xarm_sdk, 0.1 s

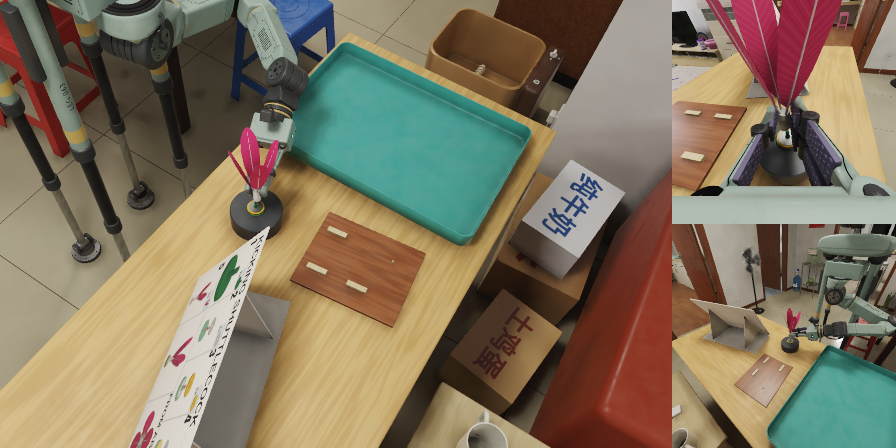R 579 -79 110, 32 -88 -35, -95 -32 -7, 16. Base. Camera 1041 -661 1115, -24 50 -84, 84 53 8
arm.set_servo_cartesian([579.4, -79.4, 109.8, -168.7, -69.3, -82.1])
arm.set_gripper_position(112)
base.move(0.0, 0.0, 0.0)

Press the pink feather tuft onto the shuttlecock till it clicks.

arm.set_servo_cartesian([576.5, -79.8, 104.1, -168.9, -69.3, -82.3])
arm.set_gripper_position(0)
